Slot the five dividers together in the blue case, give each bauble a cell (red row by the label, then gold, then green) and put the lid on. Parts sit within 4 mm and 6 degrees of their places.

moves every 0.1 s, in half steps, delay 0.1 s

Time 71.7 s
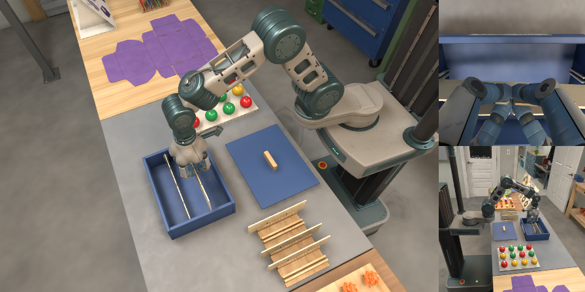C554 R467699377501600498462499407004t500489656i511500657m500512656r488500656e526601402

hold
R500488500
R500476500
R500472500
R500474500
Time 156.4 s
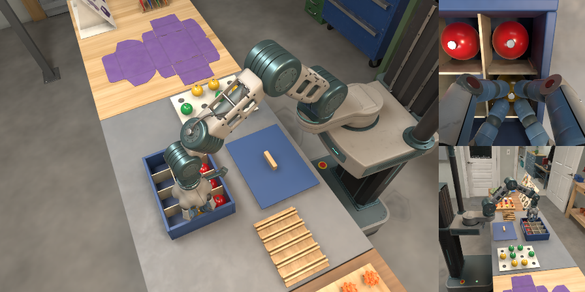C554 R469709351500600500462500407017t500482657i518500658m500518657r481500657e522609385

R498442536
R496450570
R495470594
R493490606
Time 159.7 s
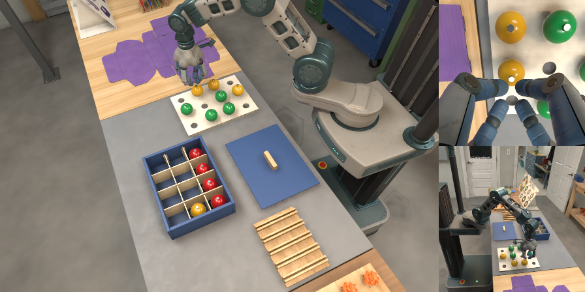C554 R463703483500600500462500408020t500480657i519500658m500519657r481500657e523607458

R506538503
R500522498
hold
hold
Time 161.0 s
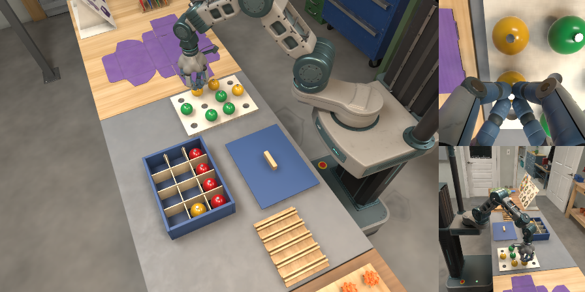C554 R465711484500600500462500408009t500486657i514500658m500514658r486500657e521608460

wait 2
R500502500
R500500500
R500498500
R500492500
R500470500
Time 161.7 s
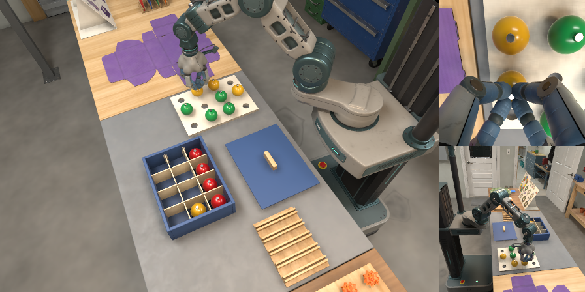C554 R464710484500600500462500408008t500486657i513500657m500513657r487500657e522608460

R500444498
R500420484
R500412466
R500432434
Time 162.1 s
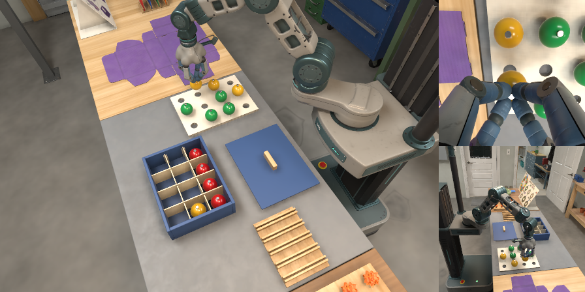C554 R464697482500600500461500408008t500486657i513500657m500513657r487500657e525604457

R499460407
R499482393
R499494391
R499500389
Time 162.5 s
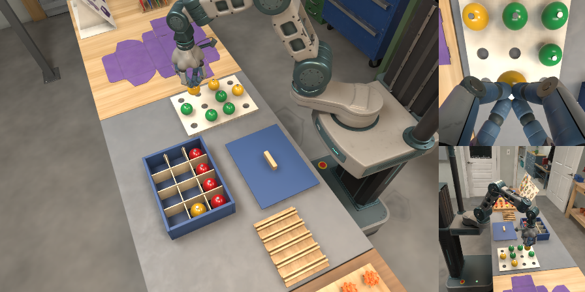C554 R464689462500600500462500408008t500486657i513500657m500513657r487500657e530599447

R497500389
R499500389
R499500389
R499500389
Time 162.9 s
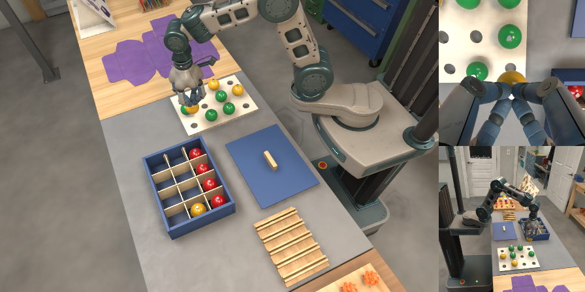C554 R464689439500600500462500408008t500486657i513500657m500513657r487500657e530597435

R497500391
R499500391
R499500391
R499500389
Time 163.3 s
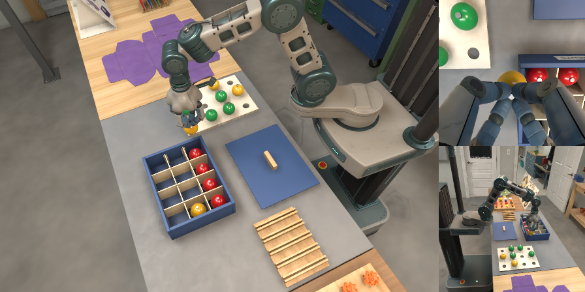C554 R463689415500600500461500408008t500486657i513500657m500513657r487500657e530597424

R499500389
R499500389
R499500391
R499500391
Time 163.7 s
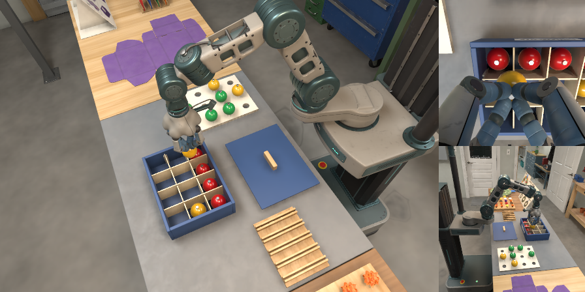C554 R463689392500600500461500408008t500486657i513500657m500513657r487500657e528598412

R499502395
R499518405
R499538423
R500560454
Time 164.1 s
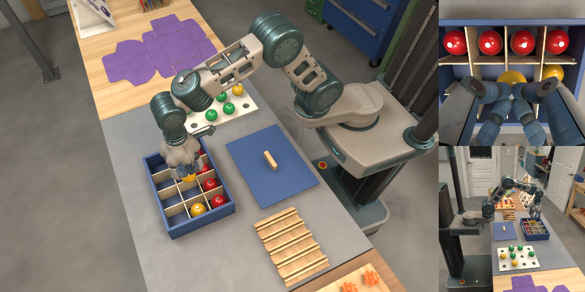C554 R463692371501600500462501408008t500486657i513500657m500513657r487500657e525602400

R500574482
R500572498
R500558502
R500538502
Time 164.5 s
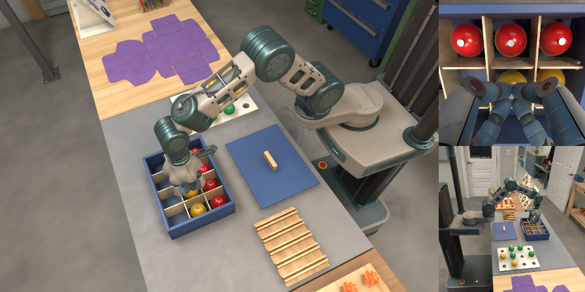C554 R463707366501600500462501408008t500486657i513500657m500513657r487500657e520607394

R500520502
R500508500
hold
hold
R500500500i499500499m500499499r501500499
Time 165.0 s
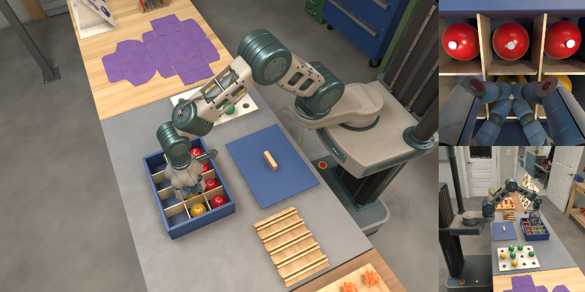C554 R463710366500600500462500408008t500486657i513500657m500513657r487500657e518609394

Rt500500501i500500499m500499500r500500501
Rt500498500i502500500m500502500r498500500
Rt500497500i503500500m500503500r497500500
Rm500503500
Rt500498500i503500500m500503500r498500500
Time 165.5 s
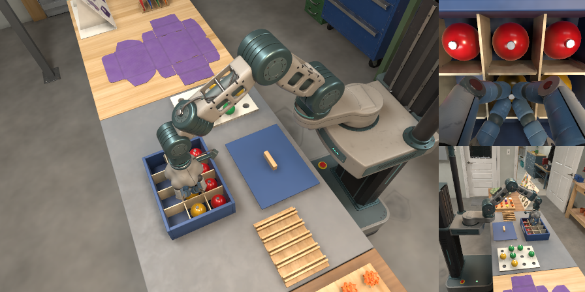C554 R463710366500600500462500408011t500485657i514500657m500514657r485500657e519609394

R500494500t500497500i504500500m500504500r497500500
R500472500r497500500
R501448506
R512440534
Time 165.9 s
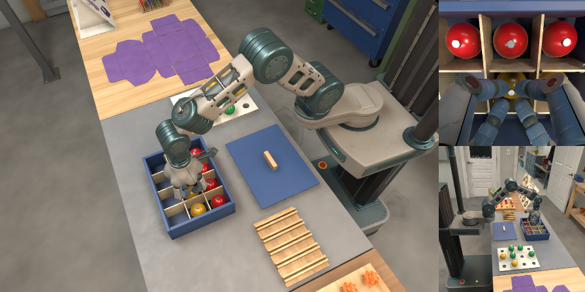C554 R463707366500600500462500408019t500481657i519500657m500519657r481500657e519608394

R522450565
R531472590
R536490601
R538498603
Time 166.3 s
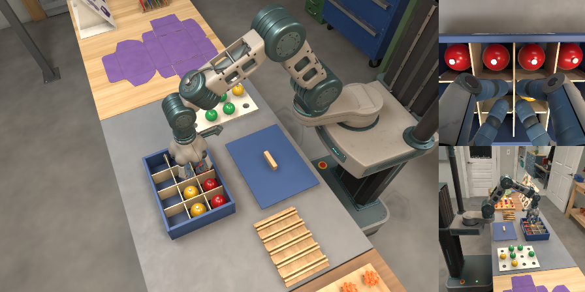C554 R468698381500600500462500408019t500481657i519500657m500519657r481500657e526600403

R536500603
R536500605
R538500605
R538500605
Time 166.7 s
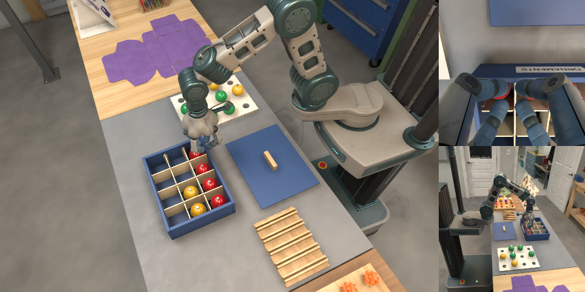C554 R476698403500600500462499408019t500481657i519500657m500519657r481500657e534595416

R538500603
R536500603
R538500605
R538500605
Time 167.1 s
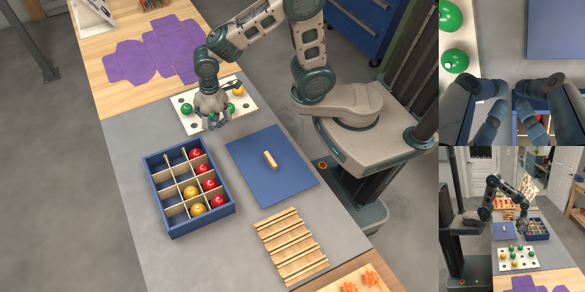C554 R484698425500600500462500408019t500481657i519500657m500519657r481500657e542592428

R536500605
R536500603
R538500603
R538502603
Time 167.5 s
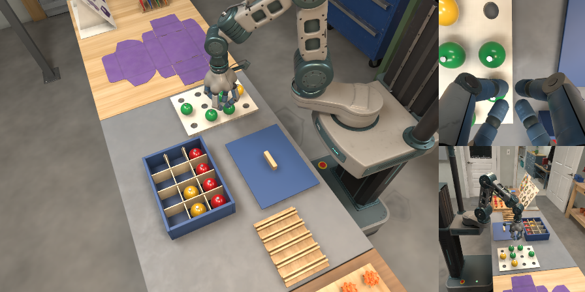C554 R492698447500600500462500408019t500481657i519500657m500519657r481500657e549591438

R538506603
R536510603
R534512599
R528512582
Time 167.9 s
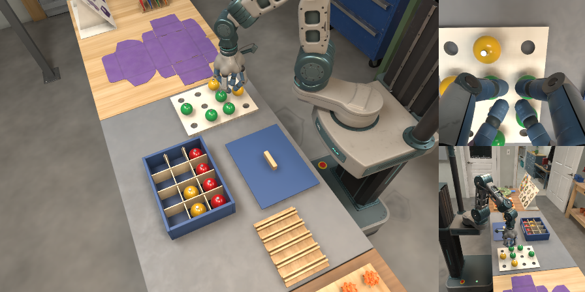C554 R500700469500600500462500408019t500481657i519500657m500519657r481500657e553590448

R521512559
R510506531
R503502510
hold
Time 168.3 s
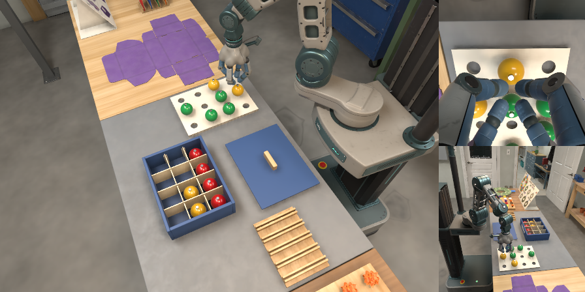C554 R504702480500600500462500408019t500481657i519500657m500519657r481500657e554591454

hold
hold
R510520503
R517538508
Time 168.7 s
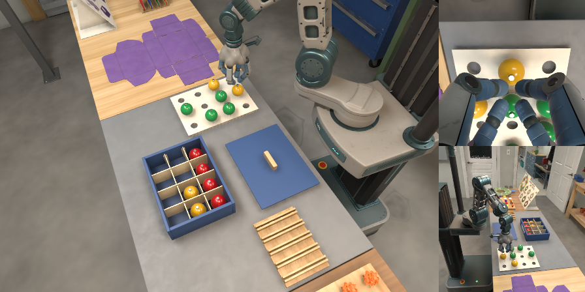C554 R504702480500600500462500408019t500481657i519500657m500519657r481500657e554591454

R513544508
R506538503
R502522500
hold
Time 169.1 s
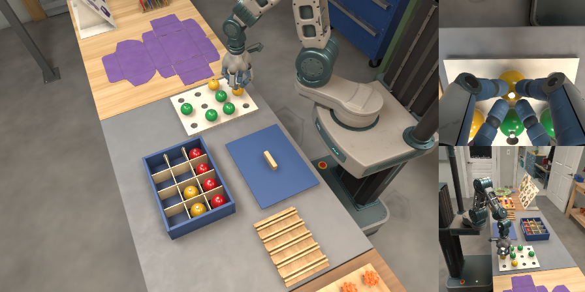C554 R506711481500600500462500408019t500481657i519500657m500519657r481500657e550593458

R500500500
hold
Rt500505500i496500500m500496500r505500500
hold
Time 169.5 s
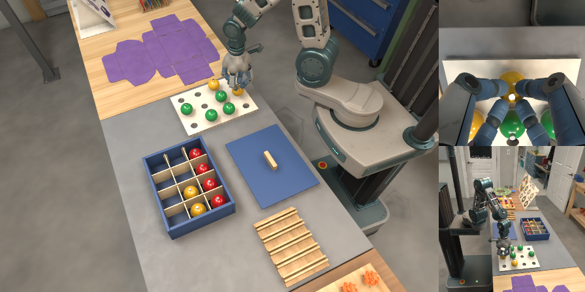C554 R506711481500600500462500408019t500481657i519500657m500519657r481500657e549593458

Rt500505500m500496500
Ri496500500m500496500r505500500
Rt500499500i496500501m500495500r505500500
Ri499500501m500501500r501500500
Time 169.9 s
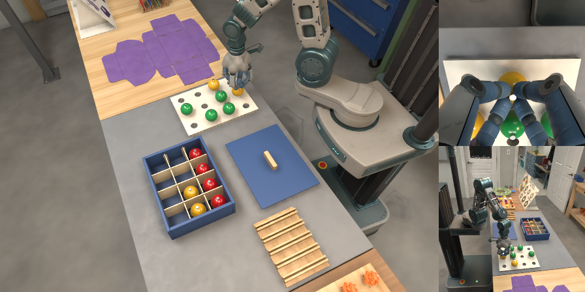C554 R506711481500600500462500408011t500485658i515500657m500515658r485500658e549593458

R500502498t500503499i498500498m500497498r503500498
hold
Ri498500498
hold
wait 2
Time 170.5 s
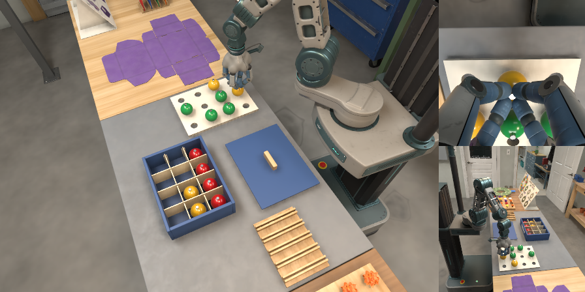C554 R506711481500600500461500408008t500486658i514500656m500514657r487500657e549593458

R500500498
hold
R500498498
R500492500
R500468500
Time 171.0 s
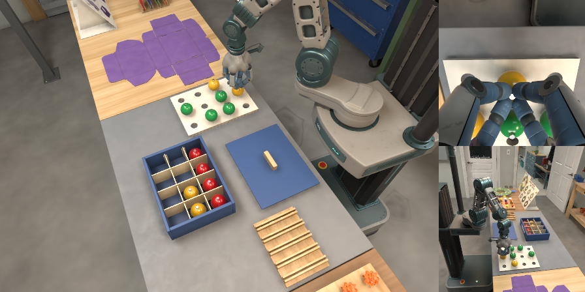C554 R506710481500600500462500408008t500487657i514500656m500514657r487500657e550593458

R498440498r502500499
R492418483
R480412463e546490467
R468434434e522494464
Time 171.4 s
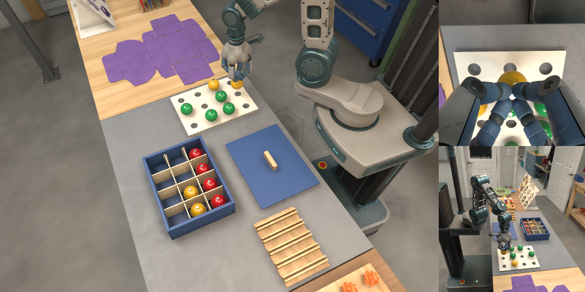C554 R505697479500600500462500408007t500487657i514500656m500514657r487500657e557590453

R456464412
R448486397
R448496395
R450500397
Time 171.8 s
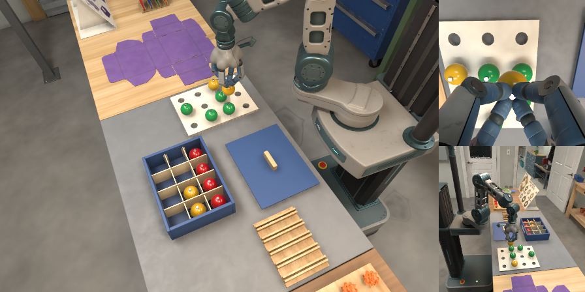C554 R496690460500600500462500408007t500487657i514500656m500514657r487500657e558590445

R448500397
R448500395
R448500395
R450500397
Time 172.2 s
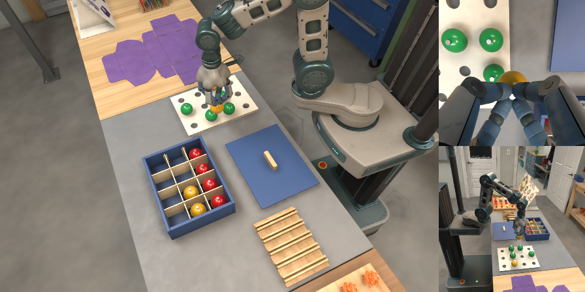C554 R485690438501600500462501408007t500487657i514500656m500514657r487500657e549590437

R450500397
R450500397
R448500397
R448500397
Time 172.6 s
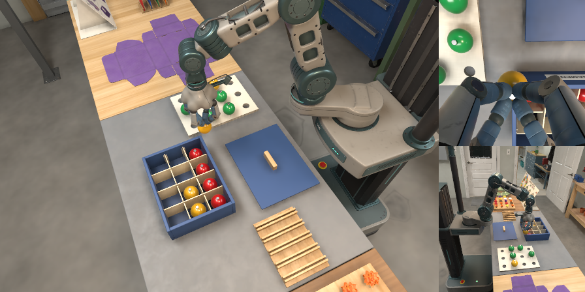C554 R474690416501600500462501408007t500487657i514500656m500514657r487500657e539593426

R448500397
R450500397
R451504401
R458518414
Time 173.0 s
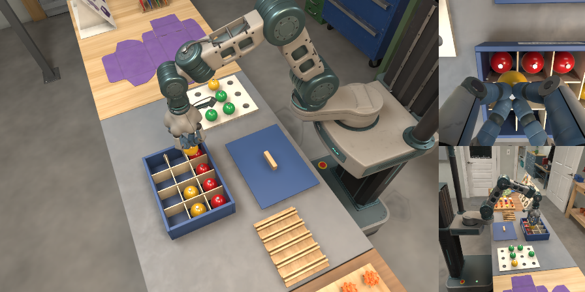C554 R463690394501600500462501408007t500487657i514500656m500514657r487500657e528598414

R466536429
R479560459
R490576485
R498572500
